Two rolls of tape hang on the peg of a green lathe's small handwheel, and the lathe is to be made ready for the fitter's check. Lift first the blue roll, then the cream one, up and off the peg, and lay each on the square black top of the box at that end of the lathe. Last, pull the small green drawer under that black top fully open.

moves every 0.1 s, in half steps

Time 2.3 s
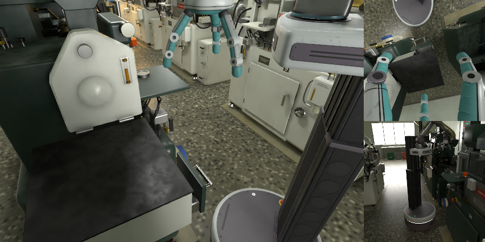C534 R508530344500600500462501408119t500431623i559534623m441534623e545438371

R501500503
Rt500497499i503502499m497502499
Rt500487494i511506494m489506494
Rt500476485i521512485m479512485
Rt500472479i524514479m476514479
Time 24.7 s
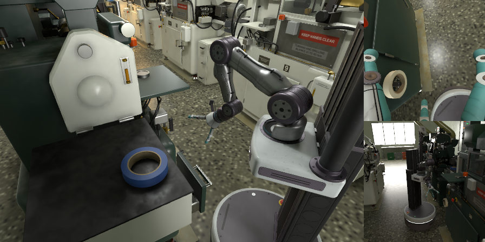C534 R523658466455572552580559489119t500415614i575544611m430540617e538557450

R485624466522510550500
R468608436517498551500
R453580418508486546500
R445554415501480535500
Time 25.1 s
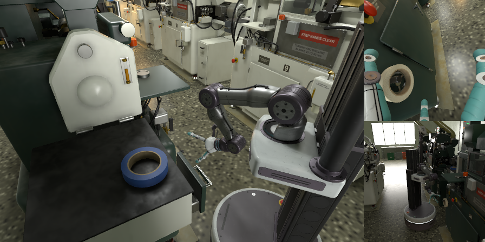C534 R515678454433548556556582496119t500415614i575544611m430540617e529602446

R450532430497480521500
R462516450496484511500
R479506472497490505500
R493502489
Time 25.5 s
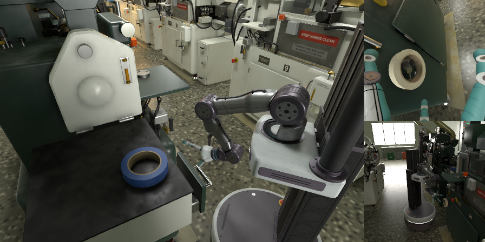C534 R508681445424544548550587500119t500415614i575544611m430540617e524609436

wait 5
R502500501
hold
hold
R489506507
R474514513
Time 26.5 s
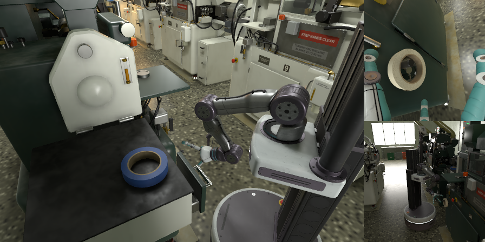C534 R507682446424544548550587500119t500415614i575544611m430540617e523609436

R462518518499498502500
R460520518
R462518518497498501500
R467516513
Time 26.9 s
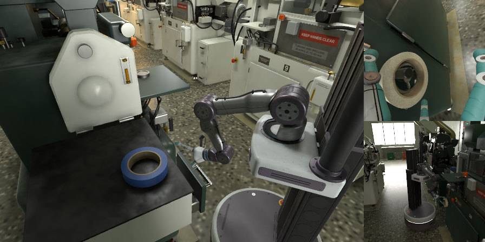C534 R499686449423544547549587500119t500415614i575544611m430540617e523609435

R472512512
R478510510
R487506506
hold
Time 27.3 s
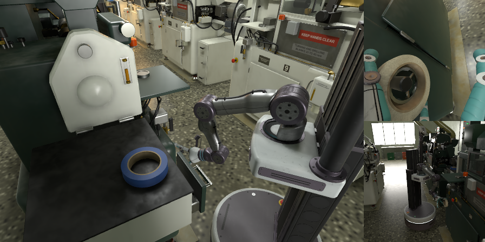C534 R494688451423544546549587500119t500415614i575544611m430540617e522609434

hold
hold
Rt500505503m511494507
Rt500516509m514492507
Rt500512507m512493505
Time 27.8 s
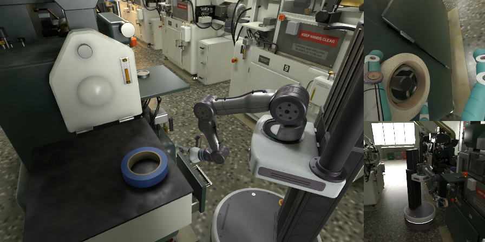C534 R494688451423544546549587499119t500420617i575544611m437537621e522609434

Rt500517508m501500500
Rt500514506m504497501
Rt500516506m508496502
Rt500516505m513492504
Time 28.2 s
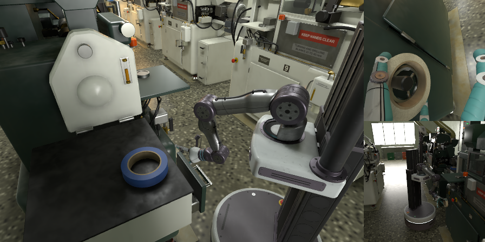C534 R494688451423544546549587499119t500431623i575544611m439535621e522609434

Rm517490505
Rm521488506
Rm524486506
hold
hold
